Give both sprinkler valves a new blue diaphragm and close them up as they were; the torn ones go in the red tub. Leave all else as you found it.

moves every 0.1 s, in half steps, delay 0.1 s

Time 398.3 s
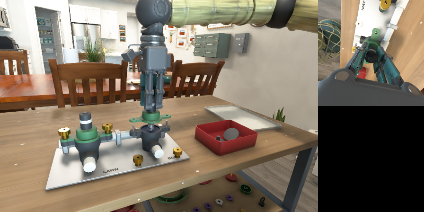C518 R496535372500600500462500593025e603465423

R500502500
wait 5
R500500500
R500502500
R498506499
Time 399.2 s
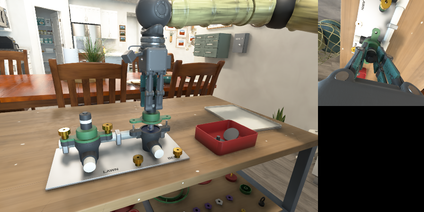C518 R496536372500600500462500593025e603465423

R498508499
R500508500
R501508498
R501510498
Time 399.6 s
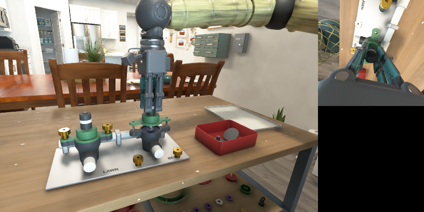C518 R495537372500600500462500593025e603466423

R500510500
R500510500
R500508500
R500508497
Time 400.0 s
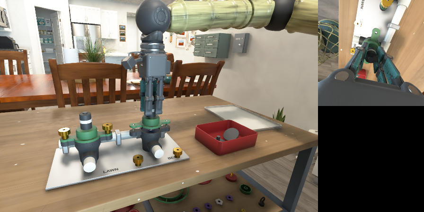C518 R496539372500600500462500593025e603467423

R498508499
R500510500
R500508500
R500506500
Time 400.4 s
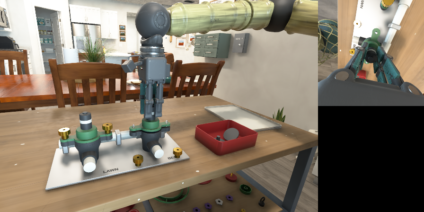C518 R495542372500600500462500593025e603468423

hold
hold
hold
R501500498500500500517
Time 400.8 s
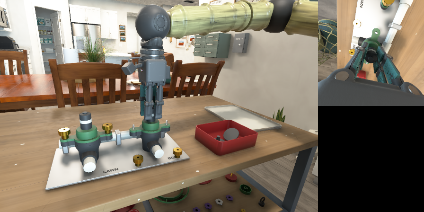C518 R495543372500600500462500593025e602468423

hold
hold
hold
R500490500
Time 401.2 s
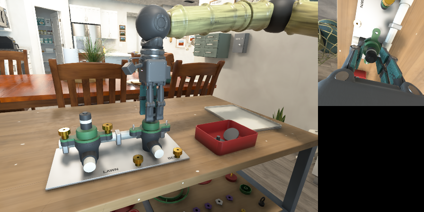C518 R496543371500600500462500593042e602468423

R500472500
R498460499
R498458496
R491466480500504500496e488486490
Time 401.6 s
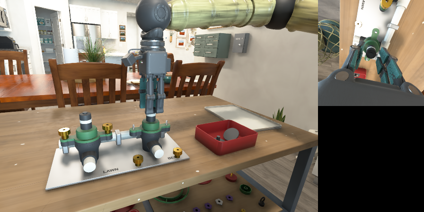C518 R495536371500600500462500593042e603465423

R478480457500510500500e467490481
R467498432500516500500e444494470
R460514416500518500500
R463536421500518500500
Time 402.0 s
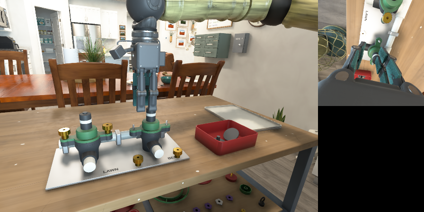C518 R490533361500600500470500595038e597463419

R472562439500514500500
R483582463500508500500
R493592484
R498582496
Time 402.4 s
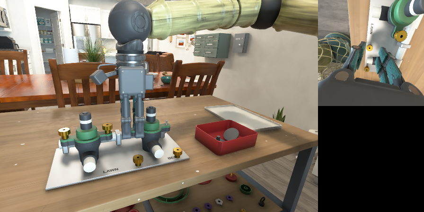C518 R485548349501600500479500598038e585467413

R500560500
R503534500
hold
hold
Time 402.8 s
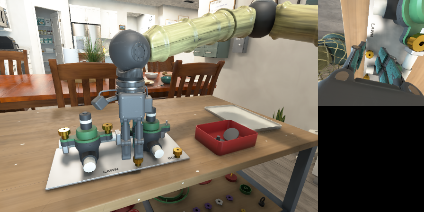C518 R485559349500600500479500598038e582474413

hold
hold
hold
R500512500
R500524500e497524503
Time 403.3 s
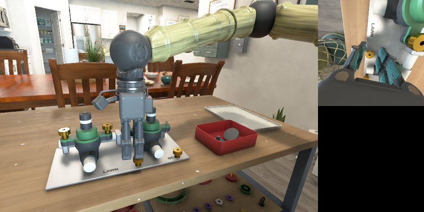C518 R485559349500600500479500598038e582474413

R500528500e497524503
R500522500
hold
R501502498
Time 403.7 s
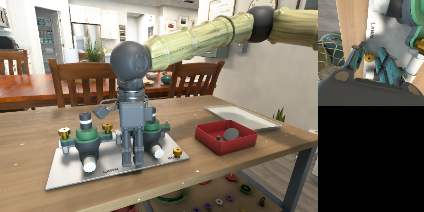C518 R485564349500600500479500598038e582477413

R500500500500500500481
hold
hold
hold
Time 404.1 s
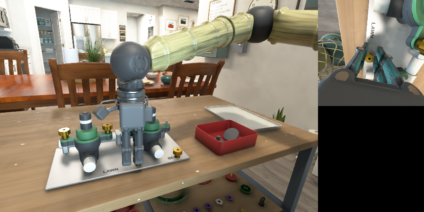C518 R485565349500600500479500598023e582478413

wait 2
R500480500
R500458500500496500500
R499436504500478500500
R499424507500458500500
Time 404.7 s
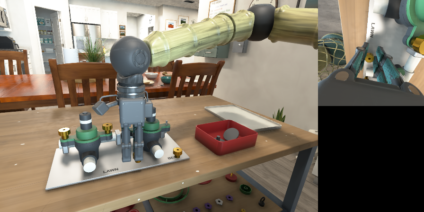C518 R485560349500600500477500597023e582475413

R498434512500434500500
R497452516500414500500
R498468519500404500500
R501476521500402500500e511518512
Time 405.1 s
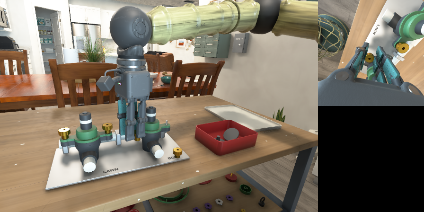C518 R485547352500600500436500577023e585471414

R502476523500402500500
R503476525500402500500
R503476525500402500500
R503478528500402500500
